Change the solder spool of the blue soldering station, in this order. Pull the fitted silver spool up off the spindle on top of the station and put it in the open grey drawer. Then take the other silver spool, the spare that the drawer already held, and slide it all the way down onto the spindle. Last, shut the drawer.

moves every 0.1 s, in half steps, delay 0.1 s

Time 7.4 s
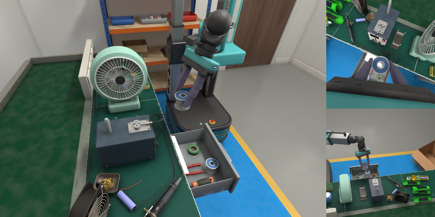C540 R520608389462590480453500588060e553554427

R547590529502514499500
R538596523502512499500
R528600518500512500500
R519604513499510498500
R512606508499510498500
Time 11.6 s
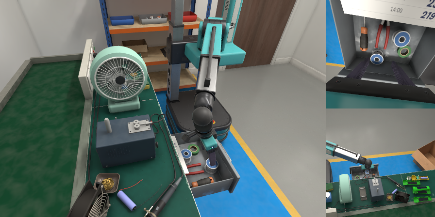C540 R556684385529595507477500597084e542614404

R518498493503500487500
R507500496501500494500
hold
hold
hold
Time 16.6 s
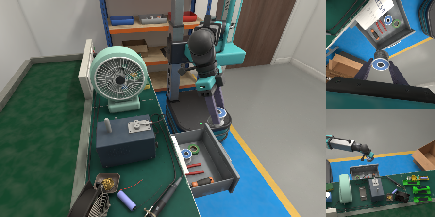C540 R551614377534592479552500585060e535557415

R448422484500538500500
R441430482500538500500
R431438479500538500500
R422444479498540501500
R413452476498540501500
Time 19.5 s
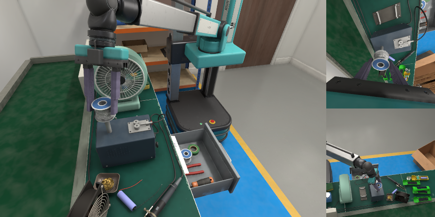C540 R457589352492591460598500481060e476532401

R500528500
R500530500
R500540503
R500548503
R501542502
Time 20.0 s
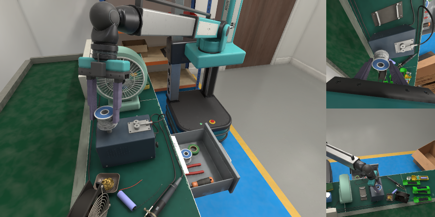C540 R457598353492591460598500481060e476539401

R500534500
R500522500
R500516500
R501508502
hold
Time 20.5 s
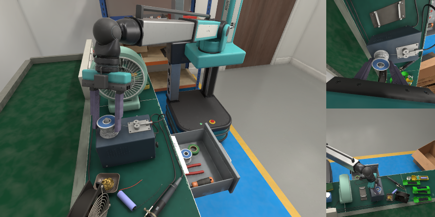C540 R457606352492591460598500481060e476547401

hold
R500502500502500499520
hold
hold
hold
hold
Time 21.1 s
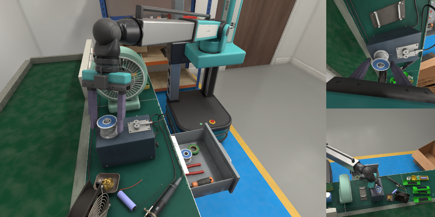C540 R457606353492591460598500481080e476548401

hold
R501490502
R501472502
R504446505
R506420508501500502500
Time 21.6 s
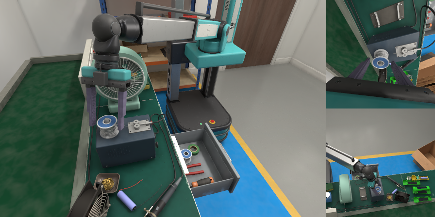C540 R457602353493591460598500481080e476545401

R528428515505494506489
R563464526511486514500
R592500533517480517479
R602516538518478519500
R602524538519478520468
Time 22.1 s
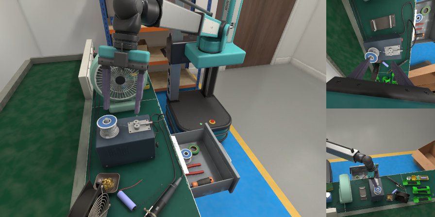C540 R472592359487594467599511492078e490534402

R602526535519478520500
R602526535521478519490
R602524535521478519500
R602524535521476519489
R601524534521476519500
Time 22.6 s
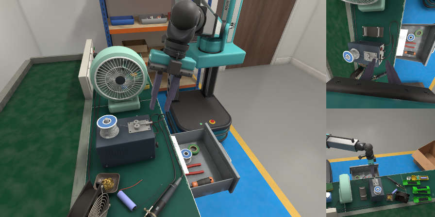C540 R499599369474595480594529516028e522539405

R599524535520478517489
R601524534518478519500
R602524535519478520492
R602524535521478519500
R601524534521478519495
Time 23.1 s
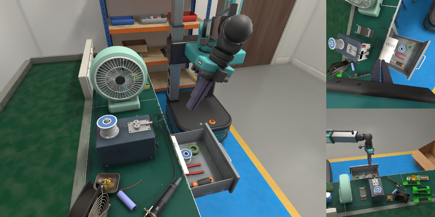C540 R526605378460591490581541542005e555547409

R601524534520478517500
R601526534520478517500
R598530530519476520500
R595534530521476522500
R590540530522476521500
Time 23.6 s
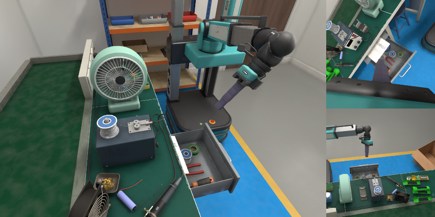C540 R553612387445583495561544565000e587558414

R581546526522476521500
R574554524522476521500
R569562521522476521500
R562566519521476519500
R552572516519476520500
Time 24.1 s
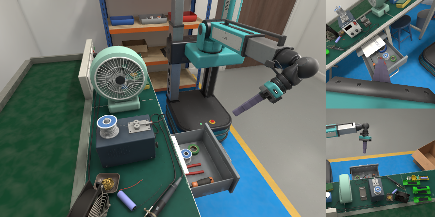C540 R574627394430571497536539585000e614576420

R546580514521474522500
R537586511522474521500
R529592507521476519500
R522598505521476519500
R515604503519476520500
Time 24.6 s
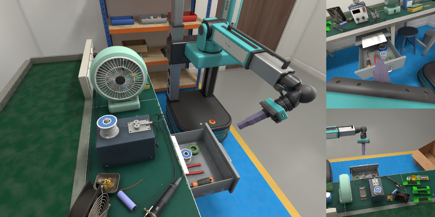C540 R584650397418557491508526596000e631604426

R508606501519476520500
R503608497520478517500
R497604497518480516500
R495596497516480516500
R497578497513484513500
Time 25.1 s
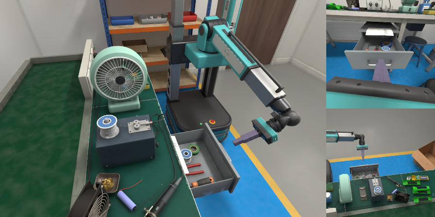C540 R585678397411543482484507598000e637636430

R499556498509488508500
R499532498507494505500
hold
hold
R500500500
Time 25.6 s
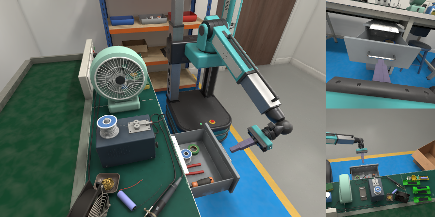C540 R585688396410539479477500597000e638651432

hold
hold
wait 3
R485502497
R471502493
R461500491
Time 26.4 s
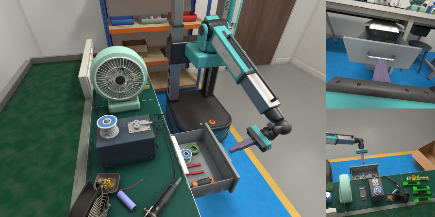C540 R582689396410539479477500597000e635651431

R455498490
R443498488
R425500482
R415500479
R412500479
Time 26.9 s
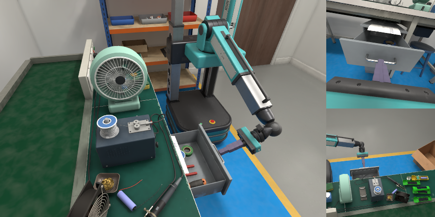C540 R568688392410539479477500597000e625651429

R412500479
R414500478
R415500479
R415500479
R414500478
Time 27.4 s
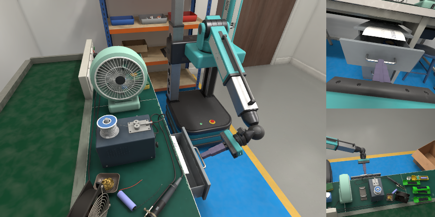C540 R545688387410539479477500597000e606651425

R414500478
R414500478
R415500479
R418500480
R421500480
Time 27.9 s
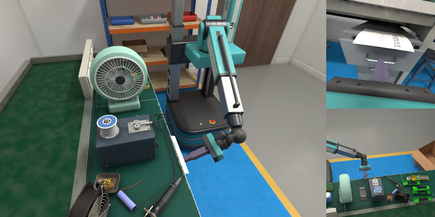C540 R522688381410539479477500597000e586651419

R435500484
R450500487
R467500491
R474500493
R479500494
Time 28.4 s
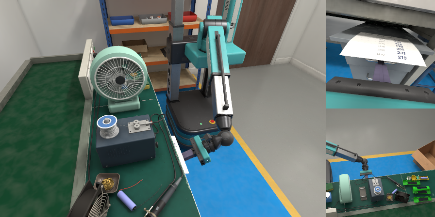C540 R508688378410539479477500597000e573651416

R479500494
hold
hold
hold
R506500501
R522500505498500501536
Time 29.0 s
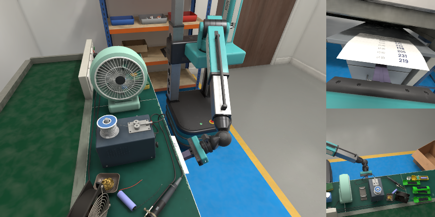C540 R506688377411539479477500597000e570651415

R547496513
R567490518500500500540
R581486519500500500540
R585484521500500500540
R576486520500500500540
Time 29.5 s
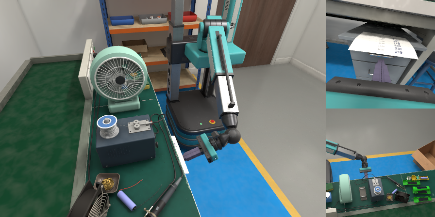C540 R519686380410539478476500597010e582649418

R565488516502500499540
R547490510502500499540
R532492507
hold
hold
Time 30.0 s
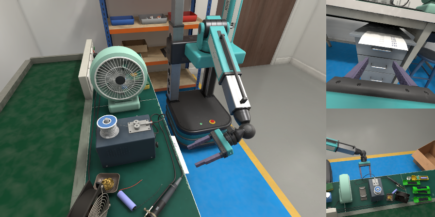C540 R535683384411539478476500597091e595646423

R500500500
hold
hold
hold
hold
